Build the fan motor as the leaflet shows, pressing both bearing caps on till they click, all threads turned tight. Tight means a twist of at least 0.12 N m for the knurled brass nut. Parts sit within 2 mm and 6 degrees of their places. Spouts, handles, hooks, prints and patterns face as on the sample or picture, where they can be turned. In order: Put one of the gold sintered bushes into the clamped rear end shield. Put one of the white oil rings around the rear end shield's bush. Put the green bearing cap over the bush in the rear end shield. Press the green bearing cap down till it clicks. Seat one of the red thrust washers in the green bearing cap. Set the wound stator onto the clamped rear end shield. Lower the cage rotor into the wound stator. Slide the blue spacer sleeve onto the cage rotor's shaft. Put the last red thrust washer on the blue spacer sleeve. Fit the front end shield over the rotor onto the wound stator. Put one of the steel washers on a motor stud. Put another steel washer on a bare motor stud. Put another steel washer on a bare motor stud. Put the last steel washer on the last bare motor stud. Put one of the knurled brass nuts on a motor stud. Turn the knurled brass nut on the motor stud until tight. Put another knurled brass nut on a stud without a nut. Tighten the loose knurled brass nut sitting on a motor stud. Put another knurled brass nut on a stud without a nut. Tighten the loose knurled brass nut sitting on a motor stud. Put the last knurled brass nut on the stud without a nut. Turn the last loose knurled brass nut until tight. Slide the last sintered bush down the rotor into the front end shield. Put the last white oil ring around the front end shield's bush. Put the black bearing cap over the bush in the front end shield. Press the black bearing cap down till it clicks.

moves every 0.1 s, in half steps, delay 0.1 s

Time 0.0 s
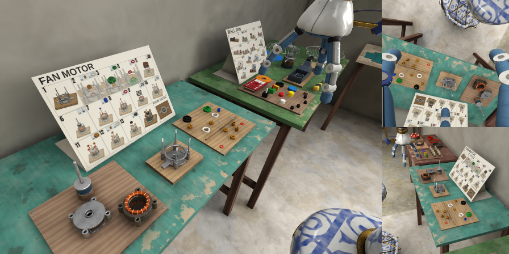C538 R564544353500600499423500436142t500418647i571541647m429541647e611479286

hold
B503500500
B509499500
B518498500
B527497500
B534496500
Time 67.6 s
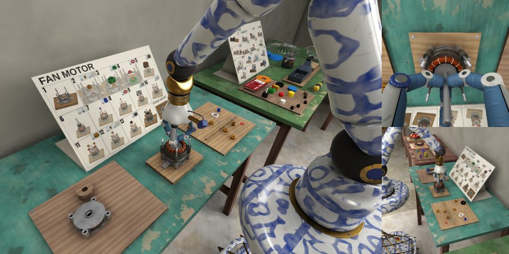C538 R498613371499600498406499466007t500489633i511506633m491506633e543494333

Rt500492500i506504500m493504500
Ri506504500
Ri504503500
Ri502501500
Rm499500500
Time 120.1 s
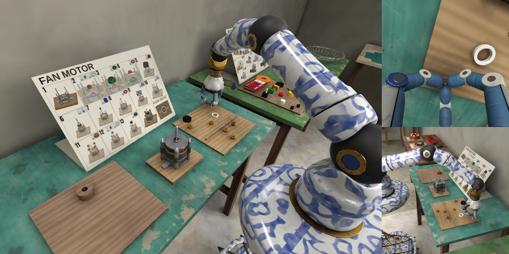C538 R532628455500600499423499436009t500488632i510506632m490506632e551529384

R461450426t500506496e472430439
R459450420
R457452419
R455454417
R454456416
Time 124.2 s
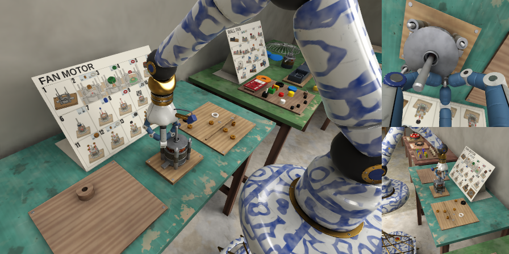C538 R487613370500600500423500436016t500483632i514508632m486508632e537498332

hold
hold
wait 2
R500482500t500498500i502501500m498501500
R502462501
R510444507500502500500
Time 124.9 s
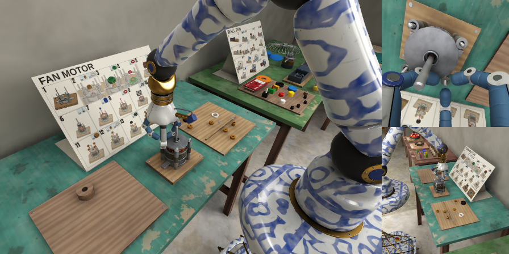C538 R487610370500600500423500436022t500481632i517510632m483510632e539496331

R517432517500506500500
R535436534498512499500
R553452550498520499500
R569472565500524500500
R577490571500528500500e522492518
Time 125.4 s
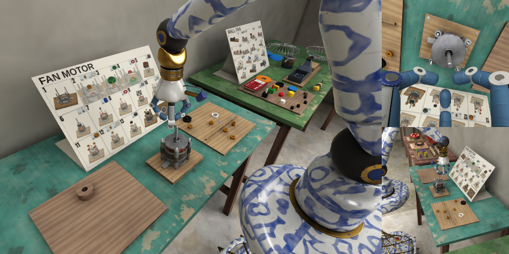C538 R495596377500600499418500443025t500480632i518510632m482510632e547491332

R579506575500528500500e511500522
R578516574501528498500
R579522575501528498500
R577528571501528498500
R576532573500528500500
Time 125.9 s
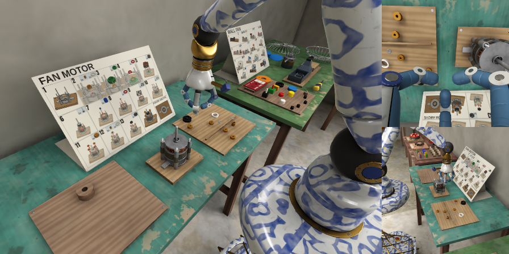C538 R516598397500600499406500466025t500480632i518510632m482510632e551490339

R575536570500526500500
R574540569501526498500
R574542569501526498500e492530553
R572544568500526500500
R569546568502526501500
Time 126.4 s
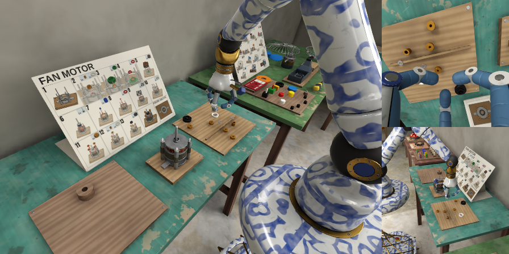C538 R538609418500600499400500494025t500480632i518510632m482510632e551499356

R567550564503524500500
R562548558501522498500
R550544547500518500500
R538538536502514501500
R524530522503510500500
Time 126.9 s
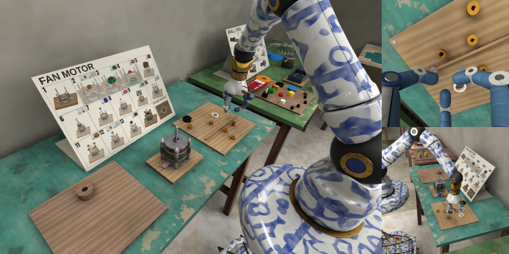C538 R554622434500600498401500514025t500480632i518510632m482510632e553509372

R514524512
hold
R502504501
hold
hold
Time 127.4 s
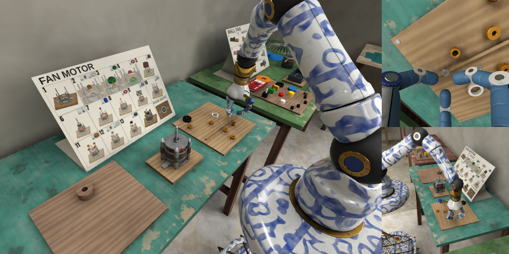C538 R557627436500600499401500517025t500480632i518510632m482510632e553511374

R500514500
R500530500e492518511
R499532502e492520511
R498522499e494514508
R501510498
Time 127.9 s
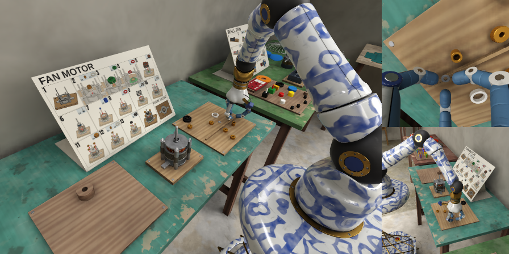C538 R556632436500600499401500517025t500480632i518510632m482510632e552515376

R500504500
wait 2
Rt500503500i498499500m502499500
Rt500505500i496498500m504498500
hold
Rt500504500i496498500m504498500
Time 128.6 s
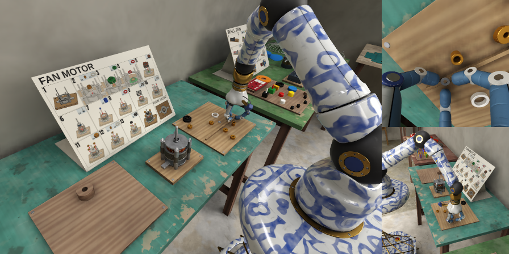C538 R556633436500600500401500517021t500482632i516509632m484509632e552515376

Rt500504500i496498500m504498500
Rm504498500
Rt500501499i498499499m502498498
Rt500506496i491495494m509494493
Rt500507496i490494494m510494493
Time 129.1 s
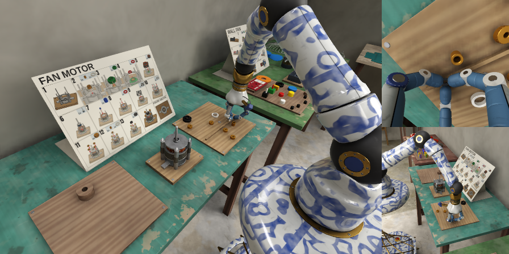C538 R556633436500600500401500517009t500488632i511506632m489506632e552515376

Rt500508495i489494493m511494493
hold
Ri490494493m510495493
Rt500507495i491495493m509495493
R501498498t500506496i492496494m508496494
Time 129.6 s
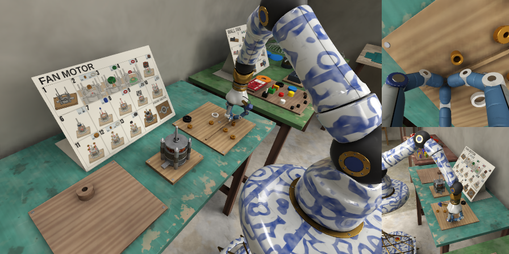C538 R556633436500600500401500517009t500488632i511506632m490506632e552515376

R498488496
R494474491t500505497i493496495m507496495
R481464475500494500500
R468460458500490500500
R455458442500486500500m507497495
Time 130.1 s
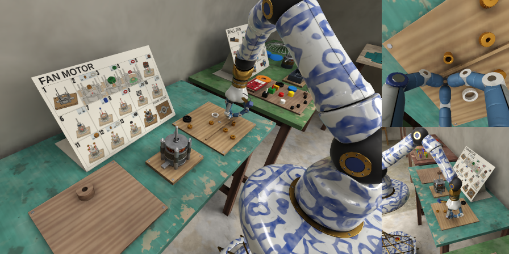C538 R553626431500600500401500513009t500488632i511506632m490506632e551509370

R446458430500484500500
R442460423498482499500
R440464419497480500500t500506496i492495494m508496494e489462432
R439466420497480500500
R439468420498482499500
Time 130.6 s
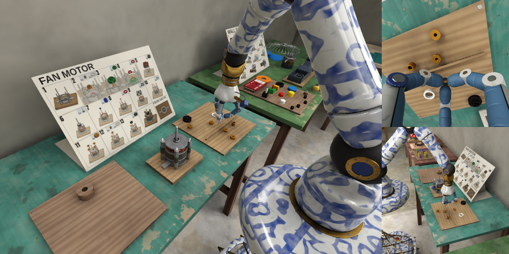C538 R539617412500600500400500498009t500488632i511506632m490506632e550499355

R440470421500482500500
R440472419499480502500
R440474419497480500500
R439476420498482499500
R440480421498482499500
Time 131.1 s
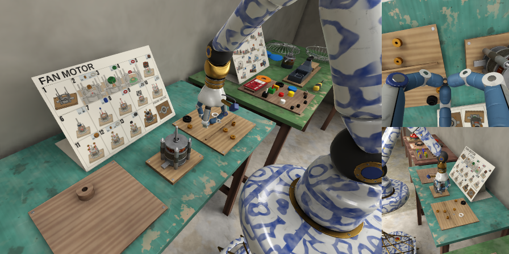C538 R521608388500600500402500478009t500488632i511506632m490506632e551490336

R446486428498482499500e499490460
R454492441499486502500e495496469
R463500452499490502500
R476506468499492502500
R485510482
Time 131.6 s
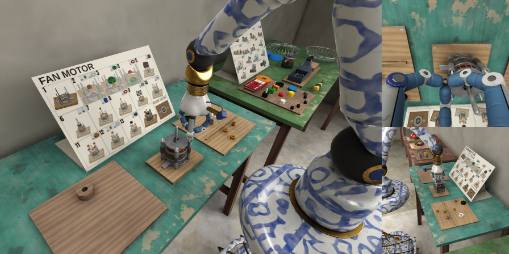C538 R510606374500600500406500467009t500488632i511506632m490506632e551489329

R494508491
hold
R500500500
hold
hold
R502506501
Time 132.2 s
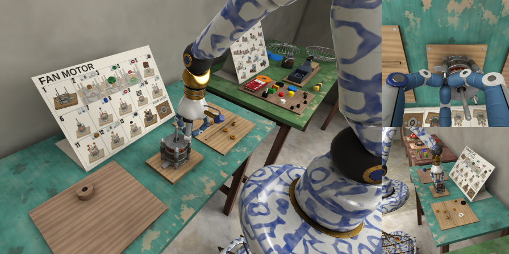C538 R509608372500600500406500466009t500488632i511506632m490506632e550489329

R500514503
R499516502
R499514502
R502514501
R502512501t500505496i493496494m507497495
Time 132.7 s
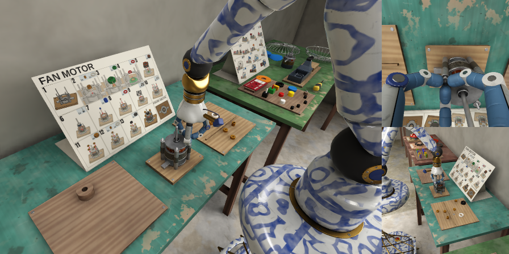C538 R509612372500600500406500466009t500488632i511506632m490506632e547491330

R500506500t500504497i494497496m505497497
R500502500
Ri493496495
Rm506497496
Ri495497497m504498497
Rt500501499i498499499m502499499
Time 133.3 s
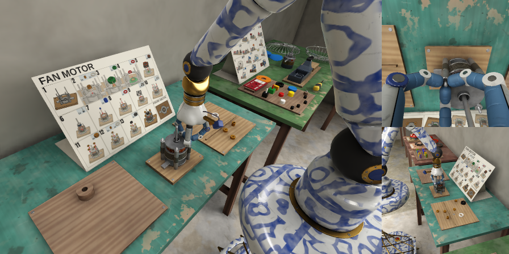C538 R509613372500600500406500466009t500488632i511506632m490506632e547491330

Rt500499500i501500500m499500500
Rt500498500i501501500m499501500
Rt500497500i502501500m498501500
Rt500495500i504503500m495503500
hold
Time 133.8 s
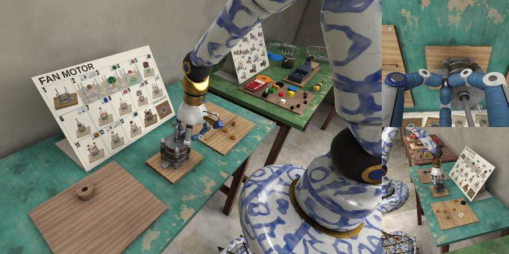C538 R509613372500600500406500466011t500486632i512507632m489507632e547491330

hold
hold
hold
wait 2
R502488501500498497500t500494500i505503500m495503500
R505476506t500489500i510506500m490506500
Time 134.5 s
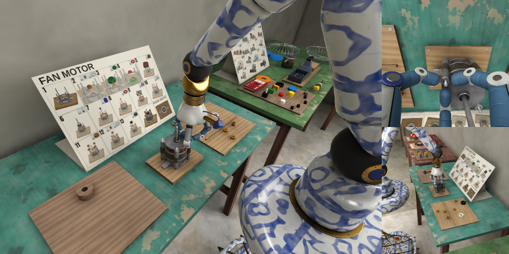C538 R509612372500600499406500466020t500482632i516509632m484509632e547491330

R515476520498498499500t500485503i514508503m487508503
R530484538498498496500
R545496558496496492500
R554504572494494491500t500498501i502501501m497501501
R560512581492492490500
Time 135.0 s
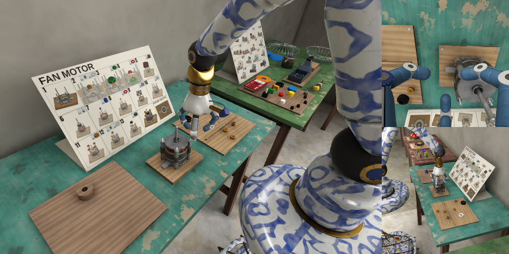C538 R516609382505600497407503463052t500466635i530517635m471517635e549491336

R563516584492492490500e481528555
R563520584492492490500
R563524581494492488500
R563528581495492489500
R561528580495492489500
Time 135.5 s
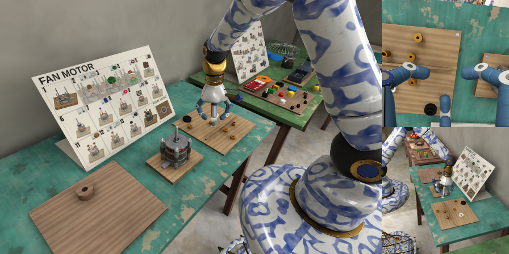C538 R534614404515598490411509456053t500466636i530517635m470517635e545500354

R558530575494494491500
R552532568496494492500
R541532556497494493500e495544545
R532530542499496494500e493540534
R520526527
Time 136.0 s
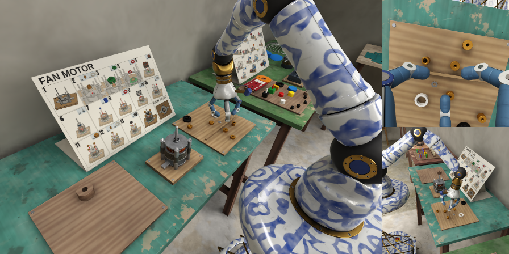C538 R547622422522596486414512450053t500466636i530517635m470517635e544513368

R512522514500498497500
R504512505
hold
hold
hold
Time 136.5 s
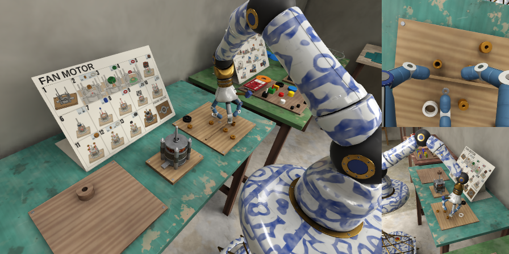C538 R550626425524596485415514449053t500466636i530517635m470517635e544516371

R500514500
R501528498
R500528500
R500520500
R500510500502500501500
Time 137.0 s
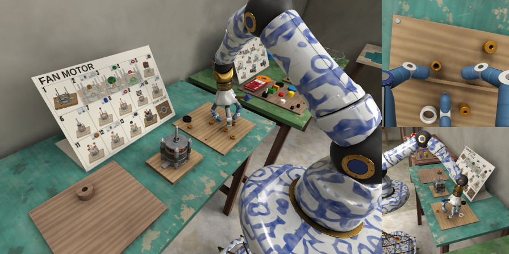C538 R550631425524596485415514449053t500466636i530517635m470517635e543519372

R497502500
R493500500m499501501
R487500501
R492496501
R496492502m499501501
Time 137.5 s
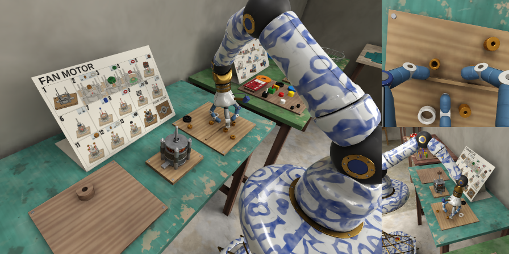C538 R548632425524596486415514449052t500466636i530517635m471517635e543519372

R496488502500502503500
R493488503504504505500
R490490508508508510500
R486492510511512515500
R483494510513514519500
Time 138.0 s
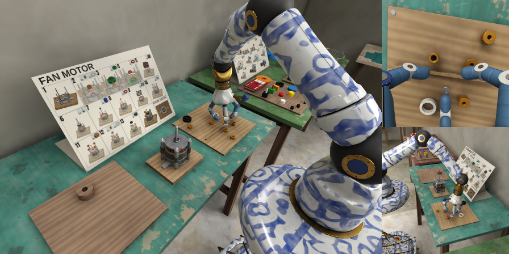C538 R546629427518598489412511453053t500466636i530517635m470517636e545515371

R480496511513514519500
R481500509512512518500
R487502508510510514500
R493504507506508509500
R493508503504506505500
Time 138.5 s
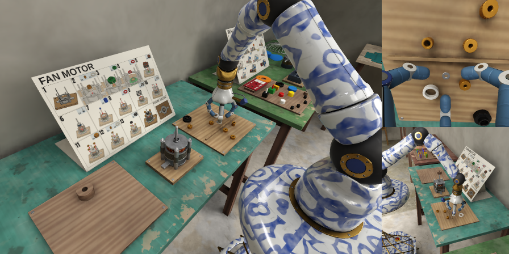C538 R541629429502600498407501464053t500466636i530517635m470517636e549511371

R497506500502502504500
hold
hold
hold
R500504500t500506497i495497497m505497497
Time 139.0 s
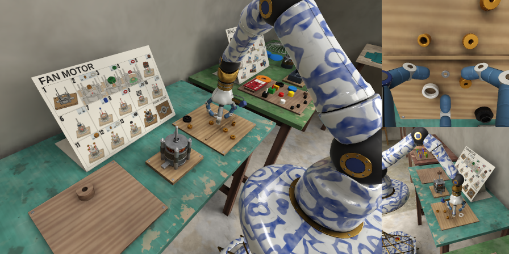C538 R540630430500600500406500466053t500466636i530517635m470517636e550511371

R501508498t500512497i490494497m510494497
R501508498i490494498
R501508498i495497499
R500510500i496497500m505497500
R500510500t500503499i499500499m501499499
